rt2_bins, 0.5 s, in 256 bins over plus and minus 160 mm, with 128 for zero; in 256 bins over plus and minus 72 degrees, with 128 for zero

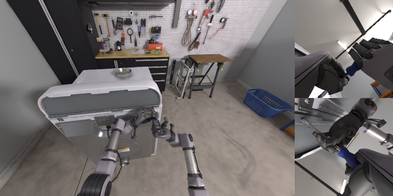R 568 -55 972, 8 11 99, -1 99 -11, 17, tips 7 8 124, 21 41 66, 5 39 65, -11 36 60, -26 33 54. L 638 -57 904, 18 -98 -3, -1 3 -100, 0, tips 14 -47 121, 21 -51 125, 5 -46 124, -11 -48 122, -30 -56 109. Base. Head 0 40. Camera 244 -1 1385, 76 0 -64, 0 -100 0

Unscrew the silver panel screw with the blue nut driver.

0 120 102 125 175 111 119 203 128 128 128 128 129 131 128 128 128 128 128 129 127 134 130 128 128 128 128 128 128 254 128 128 128 128 128 128 128 128 128 128 128 128 129 129 128 128 128 128 128 128
